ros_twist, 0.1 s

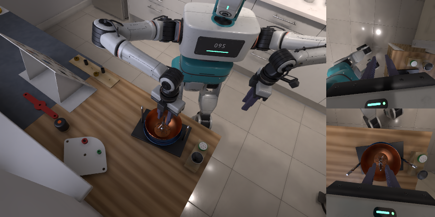R 422 -219 940, 1 -1 -100, 60 80 0, 35. L 350 140 996, 0 0 -100, 96 -29 0, 34. Base. Camera 820 -272 1647, -54 5 -84, -3 100 8

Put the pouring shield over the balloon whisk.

right_twist: {linear: {x: 0.000, y: 0.000, z: 0.075}, angular: {x: 0.00, y: 0.00, z: 0.00}}
right_gripper: {position: 0.035}
left_twist: {linear: {x: 0.000, y: 0.000, z: 0.000}, angular: {x: 0.00, y: 0.00, z: 0.00}}
left_gripper: {position: 0.034}
cmd_vel: {linear: {x: 0.000, y: 0.000}, angular: {z: 0.00}}
